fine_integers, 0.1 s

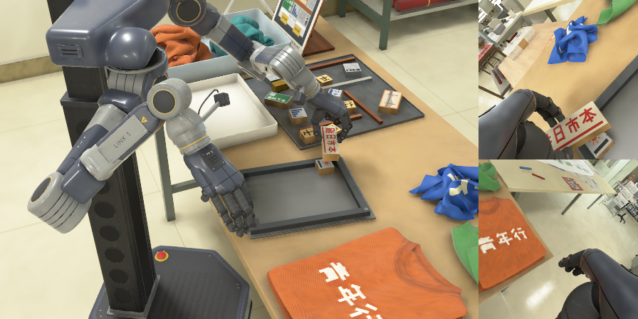R 303 -440 266, 0 0 -100, 82 -57 0, 96, tips 15 -12 123, 21 106 124, 4 106 125, -13 107 122, -28 104 102. L 480 68 96, -1 0 -100, -99 -11 1, 35, tips 15 -21 124, 23 -72 126, 6 -72 125, -10 -42 57, -22 -42 51. Base. Camera 497 -1331 1063, -15 79 -60, 99 16 -4
30272,-43989,26627,-27834,-14516,-8,9600,1496,-1205,12306,2110,10567,12423,395,10635,12532,-1254,10671,12162,-2815,10438,10222,47971,6820,9593,23408,-20931,-127,3509,1498,-2147,12415,2342,-7152,12558,596,-7160,12491,-1038,-4211,5655,-2181,-4174,5136,0,0,0

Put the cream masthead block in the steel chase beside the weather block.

30245,-44035,26577,-27828,-14516,-25,9600,1492,-1200,12307,2112,10562,12425,393,10631,12533,-1256,10666,12164,-2816,10434,10224,49039,800,9453,24897,-19203,33,2059,1610,-3698,12063,2261,-6299,12394,600,-6471,12295,-1059,-4232,5644,-2109,-4093,5186,-3,-10,-1
